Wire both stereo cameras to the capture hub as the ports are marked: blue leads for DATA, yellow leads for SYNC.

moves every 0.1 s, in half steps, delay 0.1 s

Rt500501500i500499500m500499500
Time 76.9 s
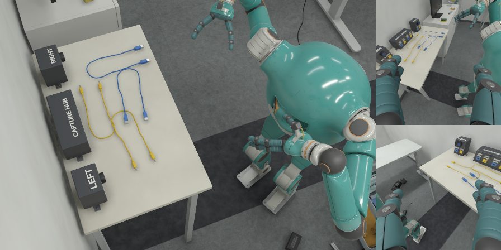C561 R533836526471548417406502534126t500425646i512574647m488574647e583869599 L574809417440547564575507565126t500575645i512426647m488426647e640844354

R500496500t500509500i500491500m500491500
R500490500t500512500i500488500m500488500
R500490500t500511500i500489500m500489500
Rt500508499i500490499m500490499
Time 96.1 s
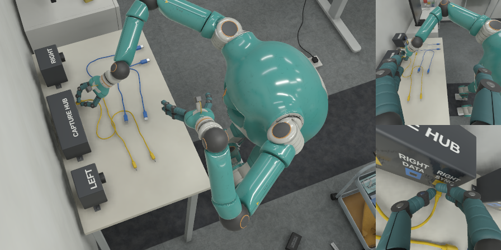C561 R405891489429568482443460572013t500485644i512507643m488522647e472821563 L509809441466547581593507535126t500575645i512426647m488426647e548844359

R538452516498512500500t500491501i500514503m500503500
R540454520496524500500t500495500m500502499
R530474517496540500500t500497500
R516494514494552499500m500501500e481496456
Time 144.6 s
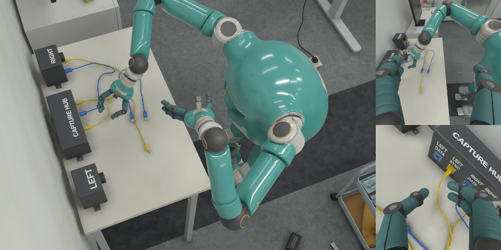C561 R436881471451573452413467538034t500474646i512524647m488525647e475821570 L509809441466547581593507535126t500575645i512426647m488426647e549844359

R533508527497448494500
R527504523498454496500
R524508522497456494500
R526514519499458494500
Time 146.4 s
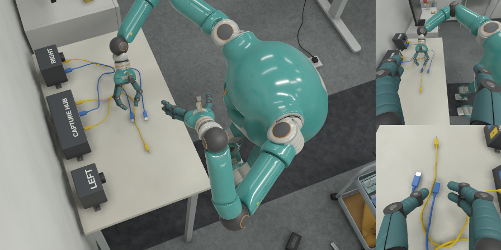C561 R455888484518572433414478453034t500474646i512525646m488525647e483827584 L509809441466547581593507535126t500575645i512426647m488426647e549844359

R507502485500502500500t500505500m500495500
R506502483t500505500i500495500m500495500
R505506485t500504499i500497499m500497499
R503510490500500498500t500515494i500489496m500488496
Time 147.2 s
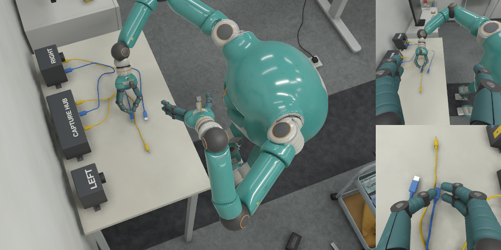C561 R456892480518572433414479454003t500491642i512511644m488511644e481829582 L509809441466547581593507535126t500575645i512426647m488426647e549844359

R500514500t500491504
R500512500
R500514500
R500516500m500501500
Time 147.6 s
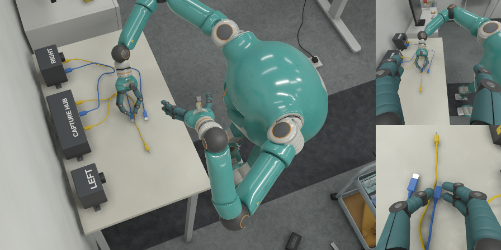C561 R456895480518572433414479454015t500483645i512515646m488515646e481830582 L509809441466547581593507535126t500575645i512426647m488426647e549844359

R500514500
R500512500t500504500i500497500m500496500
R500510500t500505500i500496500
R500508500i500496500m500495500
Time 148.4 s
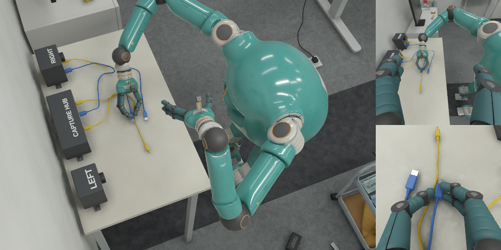C561 R456898480518572433414479454009t500485645i512510646m488514647e481832581 L509809441466547581593507535126t500575645i512426647m488426647e549844359

Ri500495500
hold
Ri500495500
Ri500495500
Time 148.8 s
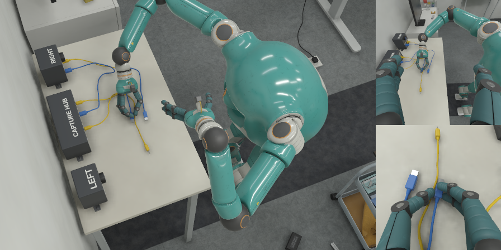C561 R456898480518572433414479454007t500485645i512505646m488514647e481832581 L509809441466547581593507535126t500575645i512426647m488426647e549844359

Rt500501500i500499500
Rt500515494i500490495m500489496
R500498500t500528485i500480488m500478490
R500482500500506500500t500535476i500474482m500471484
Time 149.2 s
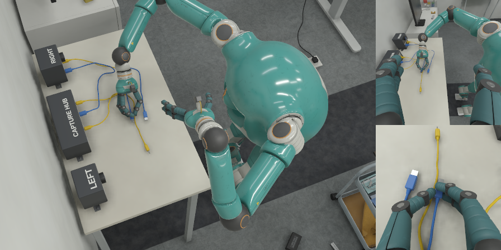C561 R456898480518572433414479454001t500488645i512500645m488513646e481832581 L509809441466547581593507535126t500575645i512426647m488426647e549844359

R500466498500512502500t500530480i500481487m500472485
R495454492500520504500t500524485i500487492m500475488
R490454485500530504500t500518491i500492496m500479491
R483468476501536506500t500512495i500496499m500484494e504464496 Le500502500
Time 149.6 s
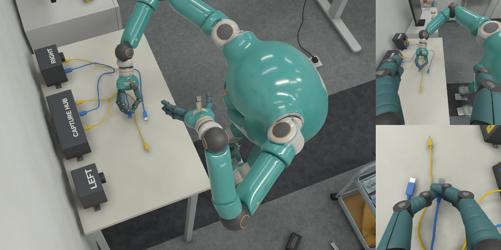C561 R455890479509573432409477465000t500492643i512495642m488515647e482828583 L509809441466547581593507535126t500575645i512426647m488426647e549844359

R479482468501540506500e492470483
R478488466499540506500t500513494e487476475
R481494468498540504500e485478475
R481494468500540504500
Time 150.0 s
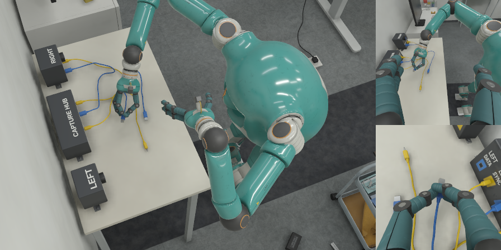C561 R450887472485573433404473492000t500491644i512496643m488515647e481822580 L509809441466547581593507535126t500575645i512426647m488426647e549844359

R476492464503542506500
R472492463503546508500
R470494461501550508500
R470496459501552508500
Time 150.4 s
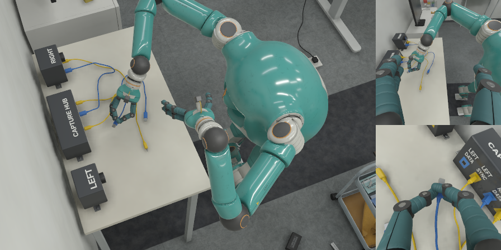C561 R444885464461573443408468523000t500491644i512496643m488515647e476822571 L509809441466547581593507535126t500575645i512426647m488426647e549844359

R470500459503552506500t500518490i500491495m500481492
R472502461505552506500t500521488i500489493m500478491e466516403
R472502461505552506500t500524485i500486491m500475488e473510394
R472504463505550506500t500527483i500484490m500472487e481512393
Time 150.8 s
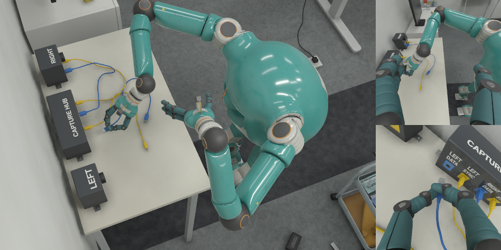C561 R437886456439571465425463555000t500492643i512495643m488515647e468827553 L509809441466547581593507535126t500575645i512426647m488426647e548844359

R473512469505538506500t500529480i500483488m500469484e491514408
R473524475504526504500t500526483i500485490m500472486
R472528483502514502500t500521487i500489493m500475488
R477530488t500515492i500494496m500479491
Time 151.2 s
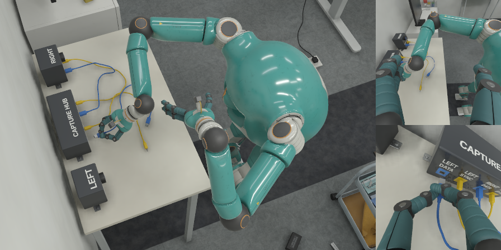C561 R431889449430570484443459572000t500493643i512494642m488515647e465830533 L509809441466547581593507535126t500575645i512426647m488426647e549844359

R485518493t500512494i500496498m500482493
hold
Rm500483493
hold
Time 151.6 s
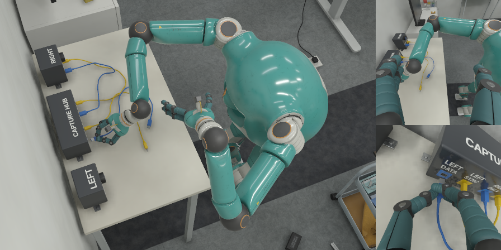C561 R429892448430570485444459572000t500492643i512496643m488515647e465833530 L509809441466547581593507535126t500575645i512426647m488426647e549844359

hold
hold
hold
hold
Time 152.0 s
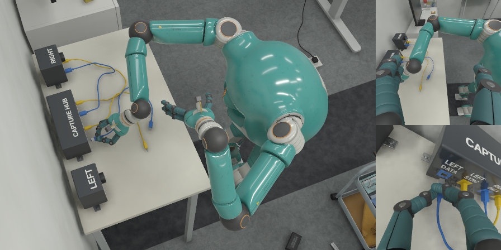C561 R429892448430570485444459572000t500492643i512496643m488515647e465833530 L509809441466547581593507535126t500575645i512426647m488426647e549844359

hold
hold
hold
hold
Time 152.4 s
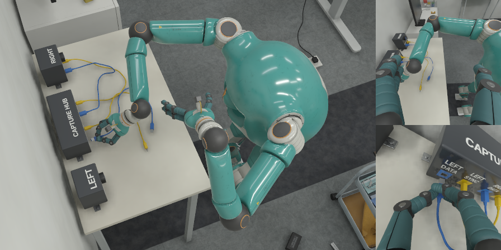C561 R429892448430570485444459572000t500492643i512496643m488515647e465833530 L509809441466547581593507535126t500575645i512426647m488426647e549844359

hold
hold
hold
hold
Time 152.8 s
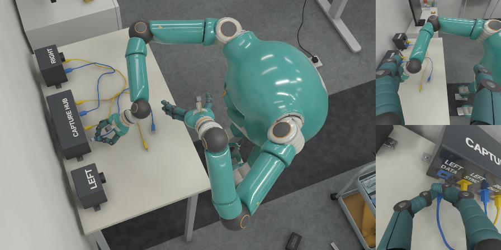C561 R429892448430570485444459572000t500492643i512496643m488515647e465833530 L509809441466547581593507535126t500575645i512426647m488426647e549844359

hold
hold
hold
hold
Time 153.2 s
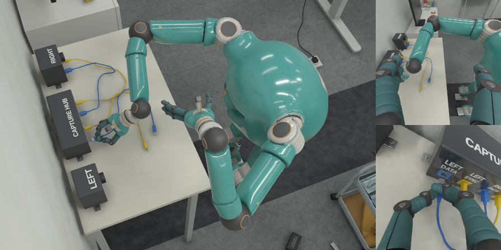C561 R429892448430570485444459572000t500492643i512496643m488515647e465833530 L509809441466547581593507535126t500575645i512426647m488426647e549844359

hold
hold
R500500500500502500500
R498502500500506500500
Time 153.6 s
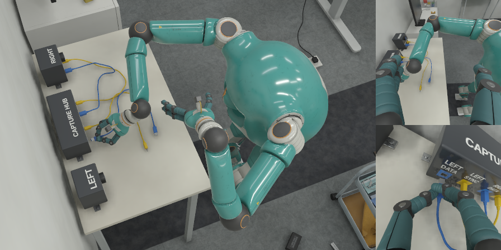C561 R429892448430570485444459572000t500492643i512496643m488515647e465833530 L509809441466547581593507535126t500575645i512426647m488426647e549844359

R496500498500508500500
R496500496500508500500
R494500497502510500500
R492502497
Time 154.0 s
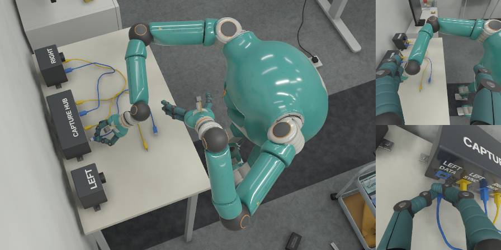C561 R428892448429570489448459575000t500492643i512496643m488515647e465833528 L509809441466547581593507535126t500575645i512426647m488426647e549844359

R489500495500502500500
R488500497
R487500495
R487502493502502502500
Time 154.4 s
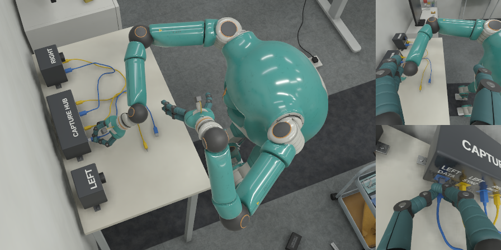C561 R425892447429570491449459576000t500492643i512496643m488515647e466834526 L509809441466547581593507535126t500575645i512426647m488426647e549844359

R485502493504504504500t500515492i500493496m500481492
R483502494504502502500t500518490i500490494m500478490
R485502495504500502500t500521488i500488493m500475489
R485502495t500524485i500486491m500473487
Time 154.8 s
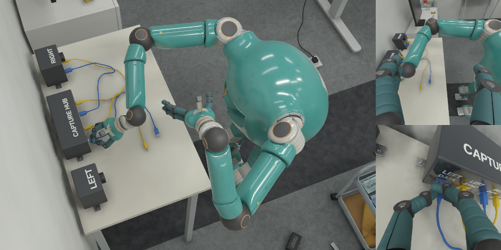C561 R424892446429570494451456575000t500492643i512495643m488515647e466834523 L509809441466547581593507535126t500575645i512426647m488426647e549844359

R483502496t500527482i500484489m500470485
R483502496500502502500t500529480i500482488m500468483
R481502496
R484502498t500528481m500467483
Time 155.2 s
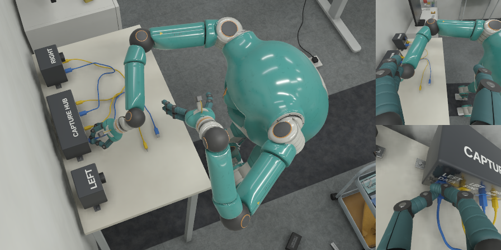C561 R423893445428569495452455575000t500493642i512493642m488515647e466834522 L509809441466547581593507535126t500575645i512426647m488426647e549844359

R482502498
hold
R486502497
R490502499
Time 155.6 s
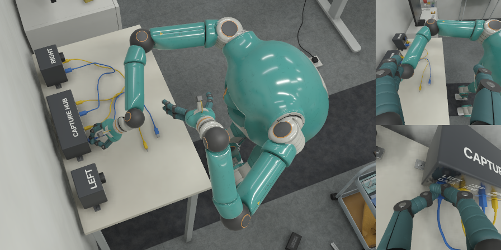C561 R423892445428569496452455575000t500494642i512493642m488515647e466834521 L510809441466547581593507535126t500575645i512426647m488426647e549844359

R494502501
R496502500
hold
R494502501
hold
L498502496t500496500i500504500m500504500
R498502502 L498512482498494500500t500488500i500512500m500512500
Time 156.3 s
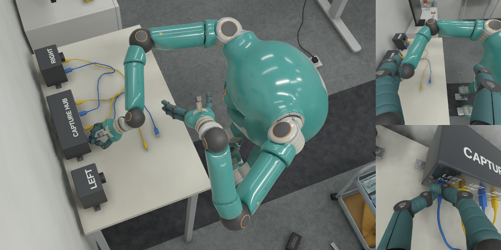C561 R423892445428569495452455575000t500494642i512493642m488515647e466834521 L509809441466547581593507535126t500575645i512426647m488426647e549844359

R500502504t500522487i500487492m500475489 L500526464496486498500t500488500i500512500m500512500
Rt500508496i500496497m500491497 L502542443492478499500t500490500i500511500m500511500
R499502506502500500500t500499500i500501500m500501500 L503552427490474499500t500493500i500511500m500511500
R497502506t500498500i500502500m500502500 L504558419490470497500t500494500i500511500m500511500
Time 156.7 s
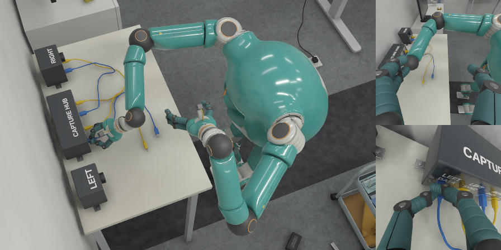C561 R423892446428569495452455575000t500493642i512494642m488516648e466834522 L509814433458550576590508544107t500563646i512439647m488439647e556847355

R495502507t500498500i500502500m500503500 L504560417488470497500t500494500i500511500m500511500
R497500506t500497500i500503500m500504500 L502560417488470497500t500494500i500511500m500511500
R499496508t500490501i500520503m500507499 L502560419490470497500t500493500i500511500m500511500
R509482511t500487502i500522504m500503499 L502560419488470497500t500492500i500511500m500511500
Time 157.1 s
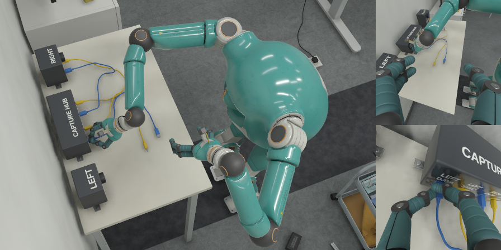C561 R423892446428569495452455575001t500489643i512496642m488519648e466834522 L510828415444556560578511562087t500555646i512452647m488452647e575854349

R524466514500500500500t500490502m500498499 L502560419487470495500t500491500i500512500m500512500e562534498
R542450514498490498500t500489501i500516502m500503499 L502560417489468495500t500491500i500512500m500512500e557536502
R554450515498478496500t500496501m500503500 L502560417489468495500t500491500i500512500m500512500e553534507
R554464513496464496500 L502560419489468493500t500492500i500507500m500507500e555530506
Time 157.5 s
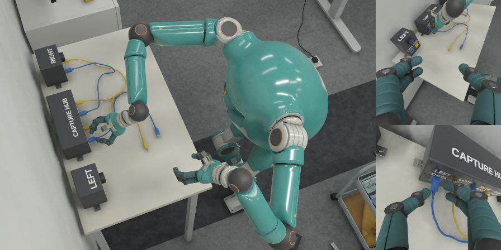C561 R428885449428569493449455574026t500476645i512517646m488521647e466830527 L510841396433562541562515577064t500546646i512465647m488465647e590862348

R549486509493452495500 L500560420489470493500t500489500i500506500m500506500e551526509
R545502507495448492500 L500560422489470493500t500488500i500504500m500504500e545526509
R543500506495446492500i500501500 L500556424489470493500t500488500
R543502506493444493500 L502546438491476495500t500491498i500509498m500509498
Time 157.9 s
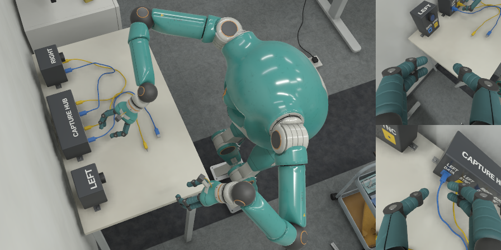C561 R439881451437571468427460555033t500474646i512524646m488524647e466825543 L511854378429568520543519588043t500534646i512473647m488473647e601869351

R543500506493444493500 L502532458496484496500t500496500i500501500m500501500
R543504506493446493500e520486562 L500518478498490498500t500499500
R541506506495446492500
R541508506497446492500
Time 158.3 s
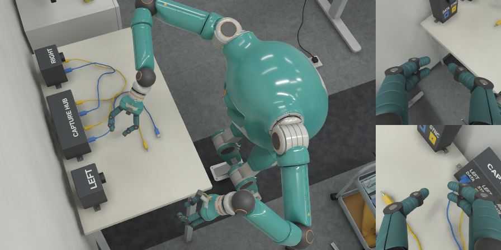C561 R449881452460572443408466521033t500474646i512525646m488524647e470824559 L512862367430571508532522592032t500526646i512477647m488477647e606872352

R541510504497446492500
R538512502497448492500
R534516503499450492500e501516508
R536520500499448492500e494544501
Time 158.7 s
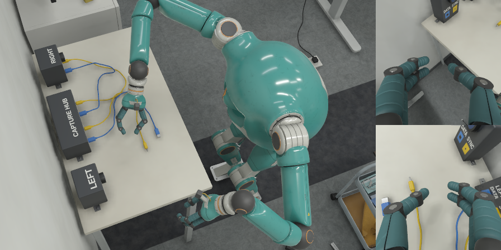C561 R459883453491572431405472484033t500474646i512525646m488524647e473822565 L511862367430571507532522592034t500526646i512476647m488476647e606871352

R538522500499446492500e491552495
R534518501499454492500
R526510499499466494500
R516508500500480498500
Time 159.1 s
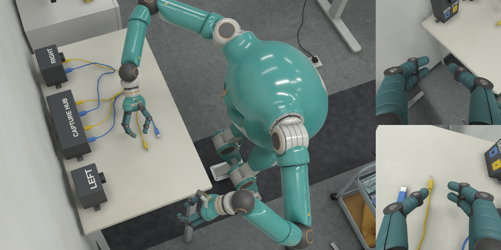C561 R467887453521571433416477450033t500474646i512525646m488524647e471831564 L511862367429571507532522592034t500526646i512476647m488476647e606871352

hold
hold
hold
R505514491502500500500t500505500i500496500m500495500
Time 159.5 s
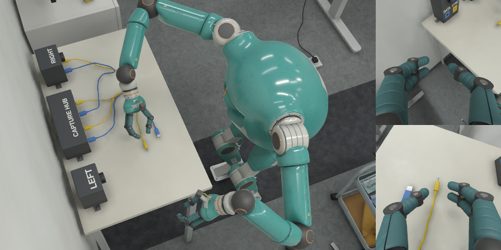C561 R469888453527571435421478443033t500474646i512525646m488524647e471833563 L511862367430571507532522592034t500526646i512476647m488476647e606871352

R508528483
R510536479502498500500t500505500i500496500m500495500
R508534483t500505500i500496500m500495500
R503528492t500505500i500496500m500495500
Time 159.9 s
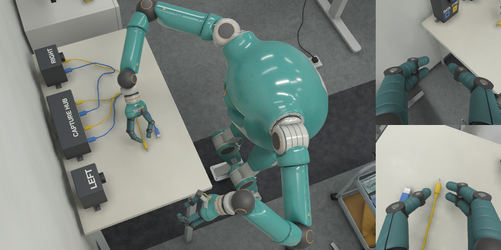C561 R471893450528571436421479442025t500479646i512521646m488520647e469836560 L511862367430571507532522592034t500526646i512476647m488476647e606871352

R500522498t500505500i500496500m500495500
R500514498t500505500i500496500m500494500
Rt500505500i500496500m500494500
R500502500t500505500i500496500m500494500
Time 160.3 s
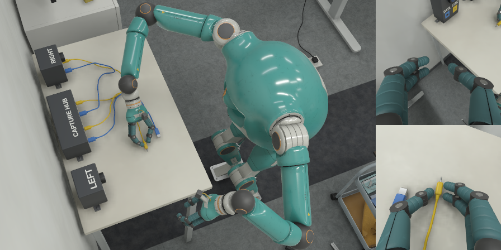C561 R471898449528571436421479442015t500484646i512517646m488515647e469838558 L511862367430571507532522592034t500526646i512476647m488476647e606871352

Rt500505500i500496500m500494499
Rt500500499i500496500m500498499
Rt500499499i500496500
Ri500496500
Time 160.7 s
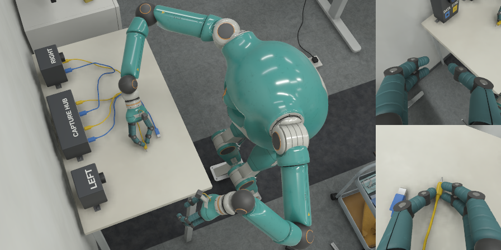C561 R471898449528571436421478442008t500488646i512513646m488513648e469838558 L511862367430571507532522592034t500526646i512476647m488476647e606871352

Ri500496500
Ri500496500
Rt500499500i500496500
Rt500501500i500501500
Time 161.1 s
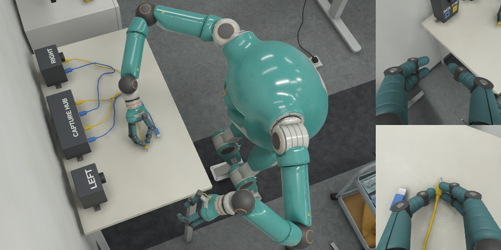C561 R471898449528571436421479442007t500486645i512508646m488513647e469838558 L511862367430571507532522592034t500526646i512476647m488476647e606871352

Rt500514494i500491495m500487495
Rt500527485i500481489m500477489
Rt500533477i500474484m500470483
R502498500t500529480i500481488m500469482
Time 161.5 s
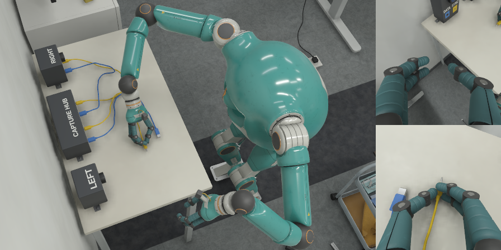C561 R471898449528571436421479442000t500491643i512501643m488512647e469838558 L511862367430571507532522592034t500526646i512476647m488476647e606871352

R502480500500506500500t500527482i500484491m500468482
R500460498498514502500t500524485i500487493m500469483
R495452488498524504500t500519489i500491495m500473486e502450504
R490456479500536504500t500514493i500495497m500477489
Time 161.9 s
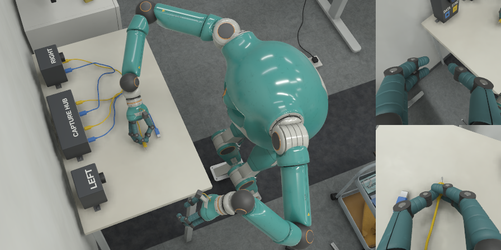C561 R471894448524571434419478446000t500493642i512496641m488513647e469835560 L511862367430571507532522592034t500526646i512476647m488476647e606871352

R485468469500540504500t500508497i500499500m500482492
R482482464500542504500
R482492460500544504500t500510496e490496459
R481494456501548506500e486522457
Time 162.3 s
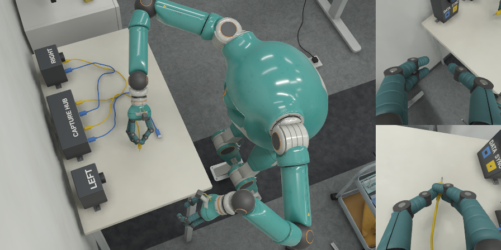C561 R468887442501572431407475472000t500491643i512497642m488512647e469824555 L511862367430571507532522592034t500526646i512476647m488476647e606871352

R477492452499552506500e484530443
R475492450499554506500t500515493i500494497m500479491e486526425
R473490451501556508500t500514494i500496498m500480491e489520413
R475494450501556508500t500517491i500493496m500477489e494516402
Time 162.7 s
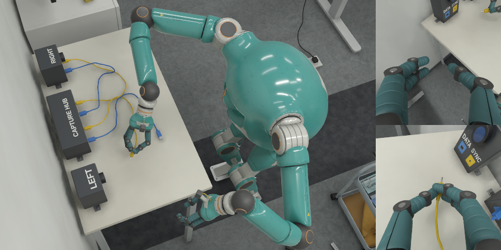C561 R462886432473572436405471507000t500491644i512497642m488512647e466829543 L511862367430571507532522592034t500526646i512476647m488476647e606871352

R475500450501556506500t500520489i500491495m500474487e503506391
R475500450503556506500t500523486i500488493m500472485e512496384
R475502452505554506500t500526484i500486491m500469483
R477506452505554506500t500528481i500485489m500466480
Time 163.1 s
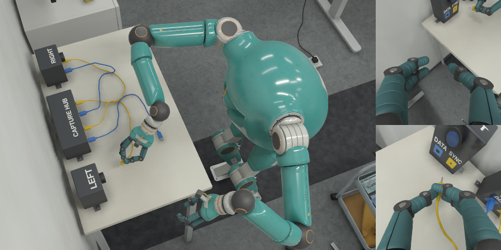C561 R456885422446571455418466545000t500492643i512496642m488512647e467831519 L511862367430571507532522592034t500526646i512476647m488476647e606871352

R475508456505550506500i500485490
R474516462502540504500t500528482
R473524473502524502500
R474530485500510502500t500523486i500489493m500468482
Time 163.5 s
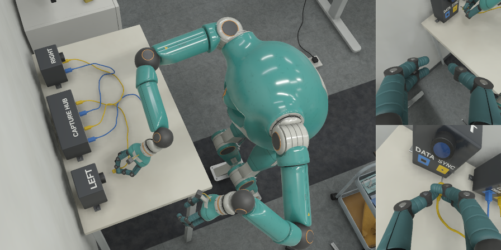C561 R450887412431570480440461570000t500493643i512495641m488513647e474834497 L511862367430571507532522592034t500526646i512476647m488476647e606871352

R479526492t500518491i500493496m500472486
R490514497500500500500t500512495i500497499m500477489
Rt500509497i500499500m500479491
Rt500510495
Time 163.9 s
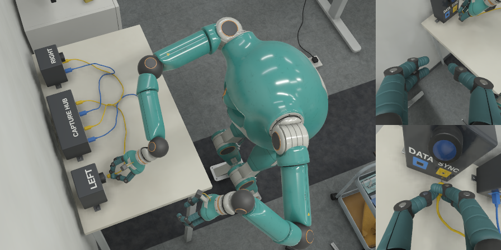C561 R446892410430569484444461573000t500492644i512495642m488513647e476837493 L511862367430571507532522592034t500526646i512476647m488476647e606871352

hold
hold
R494498497500500498500
R487496495502500496500
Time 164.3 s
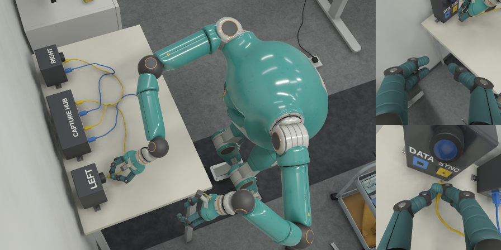C561 R446892410430569483444461573000t500490644i512496642m488512647e476837493 L511862367430571507532522592034t500526646i512476647m488476647e606871352

R487496495502500496500
R487498495
R485500495
R485502495
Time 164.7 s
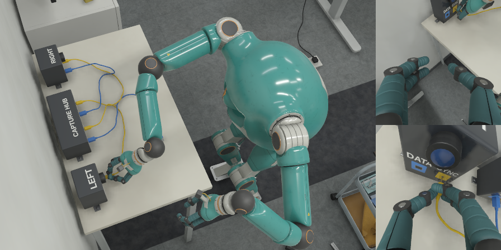C561 R444891409432571484443461572000t500490644i512496642m488512647e476837493 L511862367430571507532522592034t500526646i512476647m488476647e606871352

R485502495
R483502494t500516493i500495497m500478489
R485502495t500519490i500493495m500475486
R486500497t500522488i500490494m500473485
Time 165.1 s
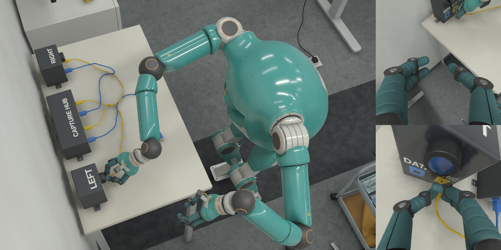C561 R441892408432571484443462572000t500490644i512496642m488511647e477837492 L512862368430571507532522592034t500526646i512476647m488476647e606871352

R486502497t500525485i500488492m500470483
R486502497t500528483i500486491m500468481
R488502497t500529481i500486490m500467479
R486502497t500529482
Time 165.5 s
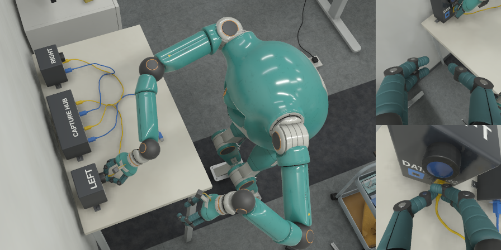C561 R440892408432571484443462572000t500491644i512494641m488511647e477837491 L512862368429571507532522592034t500526646i512476647m488476647e606871352

R483502496i500487491
R481500496
hold
Rt500531479m500469484
